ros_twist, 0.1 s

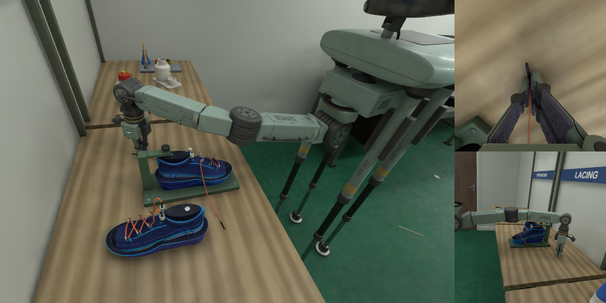R 848 -292 16, 0 0 -100, -69 -73 0, 2. Base. Camera 916 392 577, -43 -64 -64, -87 48 10

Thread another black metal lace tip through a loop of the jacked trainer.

twist: {linear: {x: -0.016, y: 0.001, z: 0.101}, angular: {x: 0.00, y: 0.00, z: 0.00}}
gripper: {position: 0.000}
cmd_vel: {linear: {x: 0.000, y: 0.000}, angular: {z: 0.00}}
